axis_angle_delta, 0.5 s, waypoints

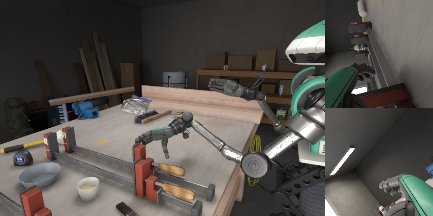R 414 47 334, 29 96 6, 89 -29 35, 96, tips 15 -12 123, 21 106 124, 4 106 125, -13 107 122, -28 104 102. L 610 372 80, -3 81 -58, -100 -6 -3, 96, tips 15 27 115, 21 -120 116, 4 -120 117, -13 -121 113, -28 -117 92. Camera 154 1049 510, 49 -83 -27, -86 -50 -2

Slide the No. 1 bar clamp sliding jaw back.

right position: -0.1 0.0 0.0
left position: -0.3 3.0 -2.9; rotation: -0.14 -0.35 0.92 0.4; thumb: 0.0 -0.5 0.3; index: 0.0 1.2 0.8; middle: 0.0 1.0 0.7; ring: 0.0 1.1 0.7; little: 0.0 0.8 0.7
